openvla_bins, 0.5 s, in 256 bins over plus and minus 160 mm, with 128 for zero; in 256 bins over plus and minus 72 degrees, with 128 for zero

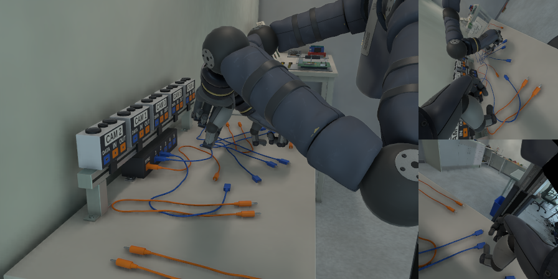R 160 20 1058, 5 83 55, 100 -1 -6, 12, tips 17 28 106, 18 66 108, 7 43 74, -10 40 66, -21 39 60. L 1 11 787, -30 89 35, -18 31 -93, 12, tips 17 -28 107, 18 -66 108, 6 -44 74, -10 -40 66, -22 -39 59. Base. Camera 397, 1 -95 -31

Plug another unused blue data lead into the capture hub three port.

133 144 135 135 117 124 31 128 128 128 128 128 128 128 128 128 128 128 128 128 128 128 126 133 123 129 132 134 32 128 128 128 128 128 128 128 128 128 128 128 128 128 128 128 128 128 128
